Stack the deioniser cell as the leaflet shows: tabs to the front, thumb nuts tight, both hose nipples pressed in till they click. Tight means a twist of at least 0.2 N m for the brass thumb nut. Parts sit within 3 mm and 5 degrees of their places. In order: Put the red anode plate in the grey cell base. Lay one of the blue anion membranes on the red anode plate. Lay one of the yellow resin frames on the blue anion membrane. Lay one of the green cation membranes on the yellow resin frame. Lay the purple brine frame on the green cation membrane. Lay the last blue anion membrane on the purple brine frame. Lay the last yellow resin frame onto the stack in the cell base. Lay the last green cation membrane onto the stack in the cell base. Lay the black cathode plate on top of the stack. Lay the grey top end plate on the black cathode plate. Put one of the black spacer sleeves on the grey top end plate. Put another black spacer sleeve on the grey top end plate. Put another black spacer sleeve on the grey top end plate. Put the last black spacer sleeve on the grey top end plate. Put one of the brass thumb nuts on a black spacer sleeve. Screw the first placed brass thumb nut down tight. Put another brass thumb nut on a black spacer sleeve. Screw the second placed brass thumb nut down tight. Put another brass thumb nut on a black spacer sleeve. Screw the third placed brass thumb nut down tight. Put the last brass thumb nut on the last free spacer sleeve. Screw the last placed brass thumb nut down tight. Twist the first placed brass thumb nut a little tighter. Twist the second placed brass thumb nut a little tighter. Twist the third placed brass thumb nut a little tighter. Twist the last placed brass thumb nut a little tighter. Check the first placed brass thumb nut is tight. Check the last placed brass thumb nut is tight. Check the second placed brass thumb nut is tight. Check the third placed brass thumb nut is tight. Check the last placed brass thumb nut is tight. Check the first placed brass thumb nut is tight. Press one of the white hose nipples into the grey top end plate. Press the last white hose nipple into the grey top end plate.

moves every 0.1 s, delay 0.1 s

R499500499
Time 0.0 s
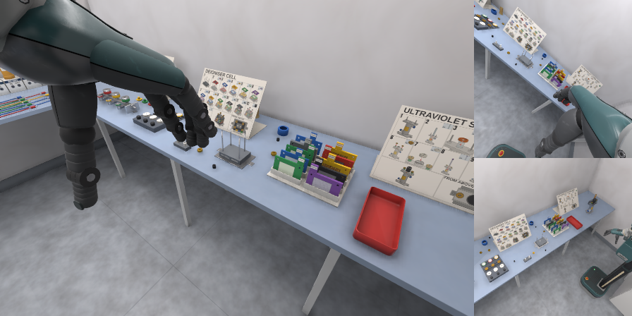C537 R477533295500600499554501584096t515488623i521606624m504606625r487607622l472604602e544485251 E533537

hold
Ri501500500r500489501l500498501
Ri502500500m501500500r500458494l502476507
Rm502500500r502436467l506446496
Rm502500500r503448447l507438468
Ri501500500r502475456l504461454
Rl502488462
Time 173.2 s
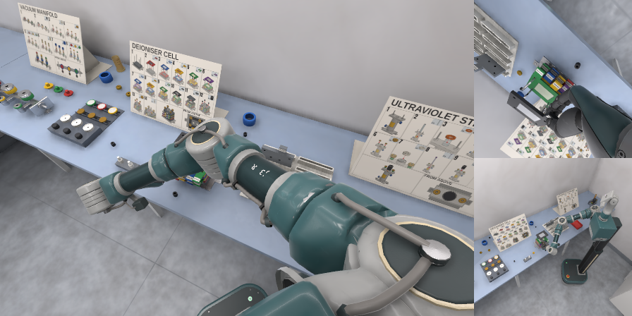C555 R447642348543493590514599501002t515538624i522555625m506554624r490543556l478542551e492586316 E473555

R500512498e500513493
R500511498e501513493
R500509499
R501509499
R500505498
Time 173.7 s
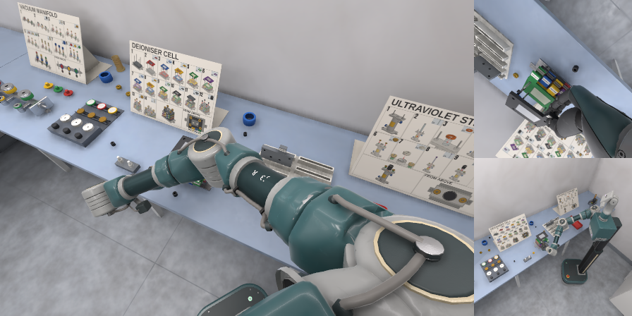C555 R447647348543493590514599501002t514538624i522555625m506554624r490543556l478542551e492591314 E473555

R500502498
Rt501537479m499485492
hold
hold
R500500498500500501500m497486492
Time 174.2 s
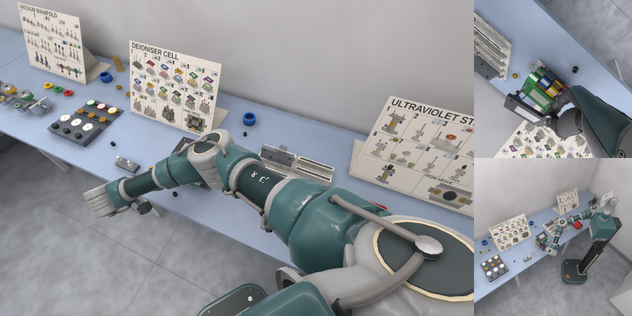C555 R447648348543493590514599501002t514538624i522554625m509554625r490543556l478542551e492591313 E473555

R500501499500500503500
R500502499500500504500
R500503499500500504500
R500503499500500503500
R500504499t504537480i497480491m495484492
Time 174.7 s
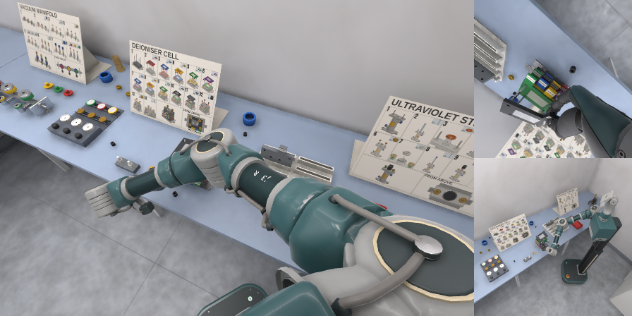C555 R447649348543496590508600501002t513538623i522554625m509556625r490543556l478542551e493592314 E473555

R500505499
R500506499
R500505499
R500505499t506537480i497481490m495483491
R499505499
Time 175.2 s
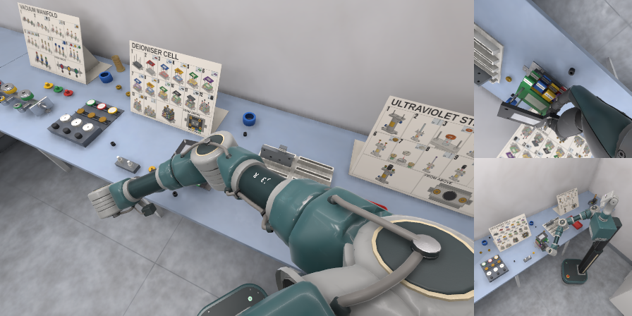C555 R447652349543496590507600501001t512538624i522553625m509556625r490543556l478542551e493593313 E473555

R500499499t507537479m496482490
Ri495485492
hold
R499499499
Rt509538478i492487493
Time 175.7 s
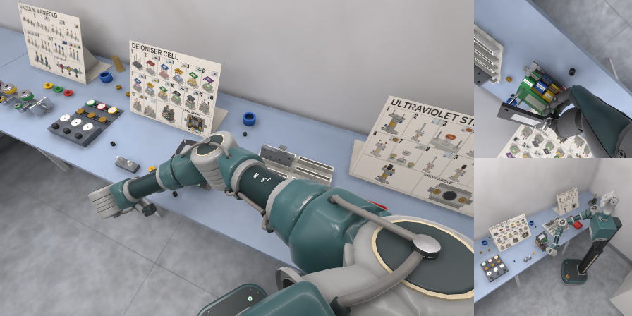C555 R447652349543496590508600501001t511538623i528551624m505556625r490543556l478542551e493593314 E473555

hold
Rt510538479i492486493m500481489
R498497499i491485492
R498495499
R499493499t510538479i491483491
R499492499
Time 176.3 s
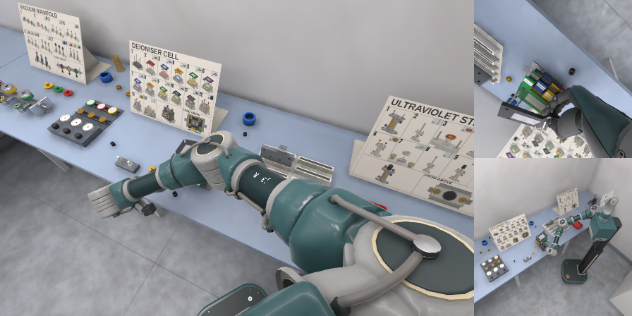C555 R447651348543496590507600500001t512538623i529552624m507556625r490543556l478542551e493593314 E473555

R499493499
hold
hold
Rt510538479i498480490
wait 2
R500499499501499501500
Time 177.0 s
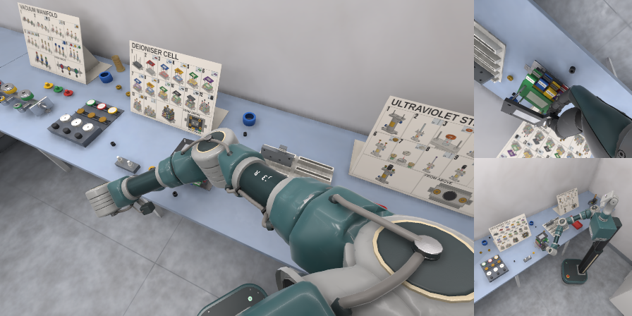C555 R447649349543496590508600500002t513538624i521554625m507555625r490543556l478542551e493592314 E473555

R500500499502499503500
R500500498502499504500
R500500498502500505500
R500499498502500505500
R500500499502500504500
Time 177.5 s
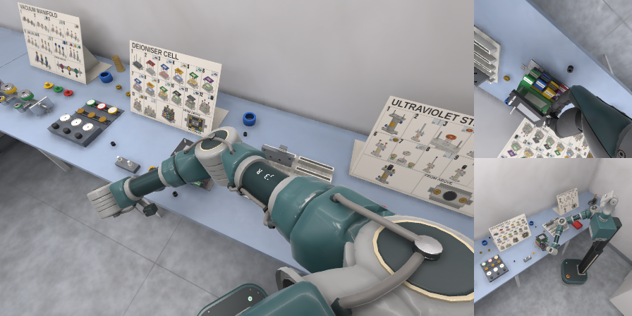C555 R447649348543497590500600503002t515538624i521555625m507553624r490543556l478542551e495592316 E473555

R500500499502499504500
R500500498502499504500
R500500498503499505500e501495504
R500500498502499505500
R500501498502500504500e499494503
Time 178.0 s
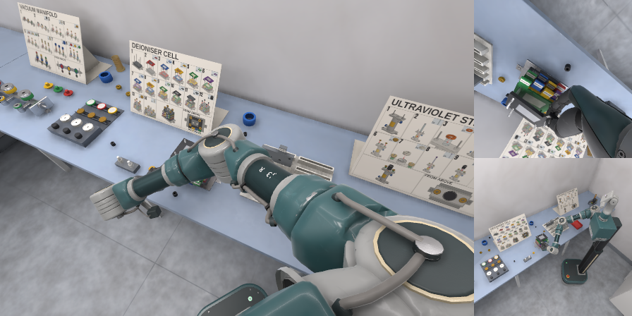C555 R447649348542497591493600507002t515538624i521555625m507554624r490543556l478542551e497591317 E473555

R500503498501500502500
R500504498
R500506498
R500506498e501508495
R500506498
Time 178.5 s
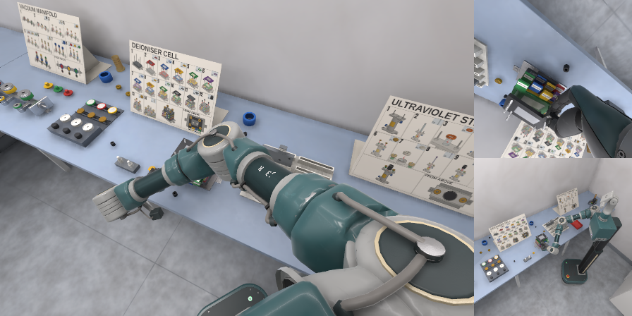C555 R447652348542497591491599507002t514538624i521554625m507554625r490543556l478542551e497591317 E473555

R500505498
R500506498e500507496
R500506498e501508495
R500506499
R500504498
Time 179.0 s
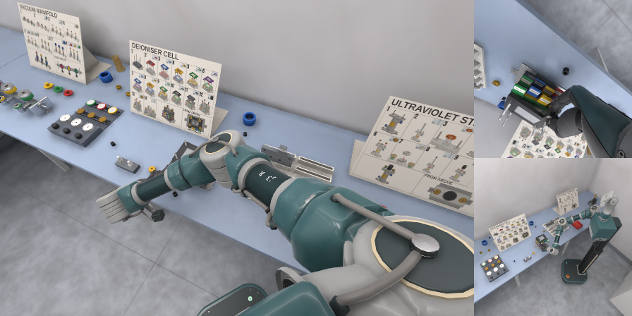C555 R447655348542497591491599507002t514538624i521554625m507554625r490543556l478542551e497595315 E473555

hold
R500499499
hold
hold
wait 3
Rt506530486i499484493m498486492
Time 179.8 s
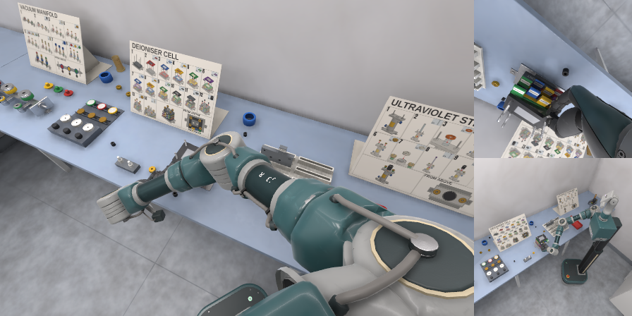C555 R447655348542497591491599507002t514538624i521554625m507554625r490543556l478542551e497595315 E473555

R500498498t502511497i500495498m499495498
Rt500499500i499501500m500501500
R500497498i498502500
R499498496t500499499i499502500m500502500
R497498492t500499500i499502500m500502500
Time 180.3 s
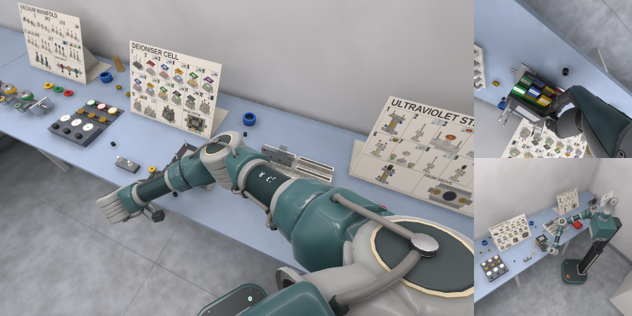C555 R447655348542497591491599507007t514535624i522557625m507557625r490543556l478542551e497595315 E473555

R495499488t500495500i499505500m500506500r500499501l500499501
R494499485t501495500i501506500m500507499r500498504l500500503
R493499485i502504500m499506499r500499504l500499503
R494499486i502502500m499504499r500497504l501498506
R496499490m499501500r500499506
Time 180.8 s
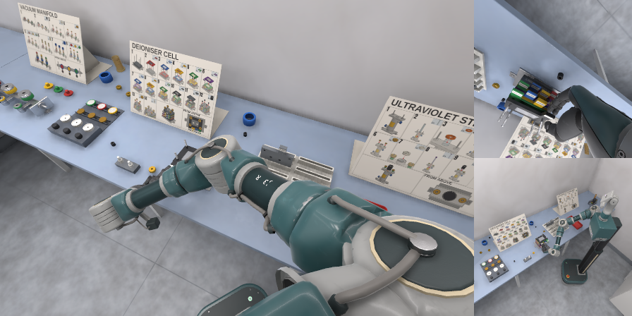C555 R444654342542497591491599507019t515530624i523563625m506565625r490541560l478540555e494596312 E473555

Ri501500500m500499501l500500503
Rm500498501l500500502
hold
Rr500500501
R500500499m500499500l501500501
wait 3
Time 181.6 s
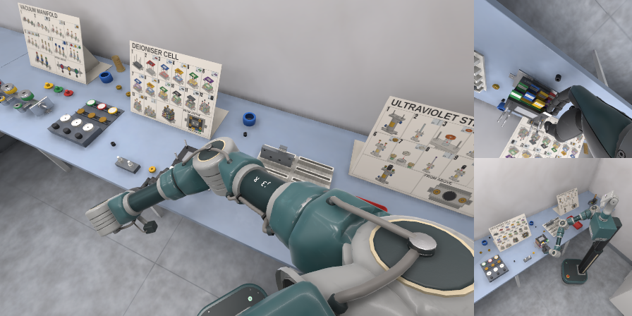C555 R444654341542497591491599507018t515530624i524563625m506563625r490540566l479539560e494596312 E473555

R506496497496500502500t500497501i500504500m500504500
R513491494492500504500t500495501i500506500m500506500e518490519
R521486492488499505500e525479529
R525483490485499506500t500497500e528472532
R529481488483499507500e536475530
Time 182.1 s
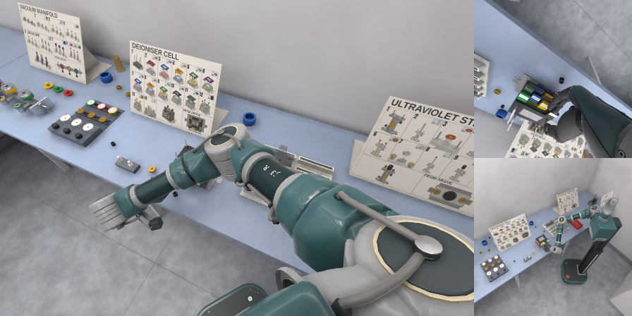C555 R451651338540514590485598492028t515525625i524569625m506569625r490540566l479539560e503589322 E473555

R530480488482500507500
R531480488482499507500
R530481488482499507500
R531481489482499507500
R532482491482500507500
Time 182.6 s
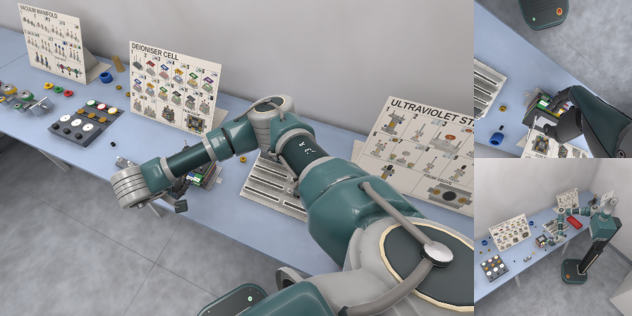C555 R465642332535546582473589462029t515525625i524569625m506569626r490540566l479539560e526583332 E473555

R533483494482500506500
R535486498482499506500
R537488503482499507500
R541490508481499507500
R544494514481499507500
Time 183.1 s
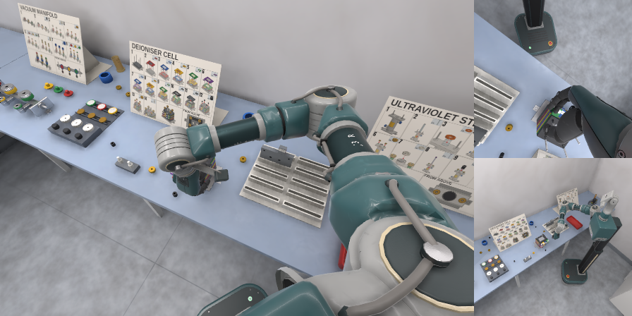C555 R483637332526573564465569436029t515525625i524569625m506569626r490540566l479539560e555577332 E473555

R547497521482499507500
R548500527483499506500
R549501530483499506500e549484480
R549503530483499506500e540486481
R549502531484499506500e531489483
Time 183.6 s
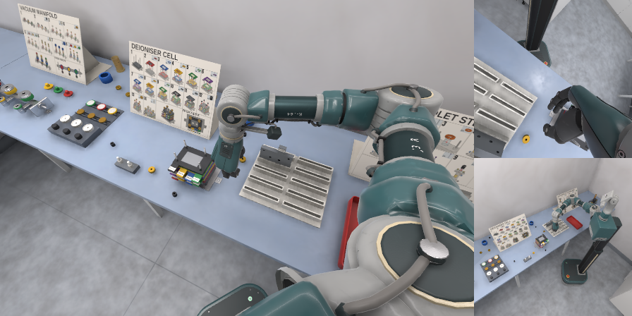C555 R506637344516591539460542419029t515525625i524569625m506569626r490540566l479539560e581570323 E473555

R549503530484499506500
R548502530484499506500
R545503527485499506500
R540503525486499505500
R535502521489499504500
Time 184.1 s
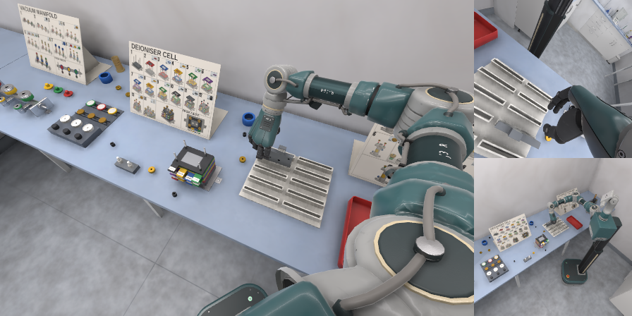C555 R528639358505599513458514410029t515525625i524569625m506569626r490540566l479539560e587569319 E473555

R528502517491499503500
R522501512493499503500
R516501509494499502500
R511500506
R506500503498500500500
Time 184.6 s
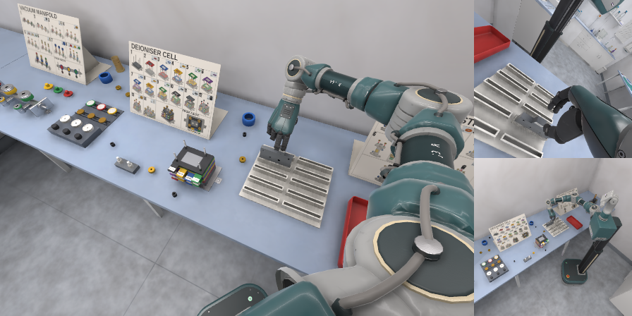C555 R539640364499600501459500409029t515525625i524569625m506569626r490540566l479539560e584570320 E473555

hold
hold
hold
R500499499
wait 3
R499509498
